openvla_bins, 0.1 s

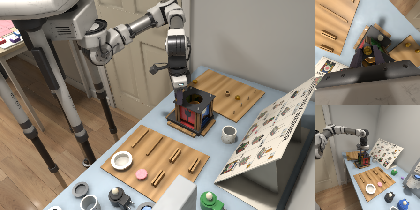R 81 -27 935, 8 74 66, -14 -65 75, 33. Base. Camera 754, -8 -74 -66

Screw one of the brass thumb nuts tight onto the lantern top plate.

128 128 128 125 98 101 75 128 128 128
